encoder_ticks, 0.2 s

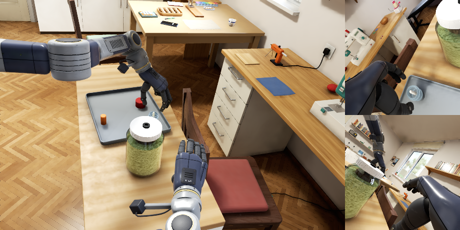R joints 44 44 -53 73 110 -57 -73, 600 -106 1024, 35 64 -68, 32 60 73, 96, tips 15 -12 123, 21 106 124, 4 106 125, -13 107 122, -28 104 102. L joints -20 94 105 65 -62 -76 -92, 635 219 984, 0 -1 -100, -78 63 0, 53, tips 15 -13 124, 24 -81 125, 6 -81 125, -10 -40 66, -22 -39 60. Torso joints 614. Base. Camera 326 -532 1581, 36 70 -62, 92 -37 12
2546,2550,1449,2875,3299,1397,1216,96,15,-12,123,21,106,124,4,106,125,-13,107,122,-28,104,102,1819,3114,3246,2790,1346,1183,1006,53,15,-13,124,24,-81,125,6,-81,125,-10,-40,66,-22,-39,60,614,0,0,2048

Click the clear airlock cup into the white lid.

2547,2551,1448,2876,3298,1397,1217,96,15,-12,123,21,106,124,4,106,125,-13,107,122,-28,104,102,1818,3104,3253,2792,1355,1196,994,54,15,-13,124,24,-81,125,6,-81,125,-10,-41,66,-21,-39,60,613,0,0,2048
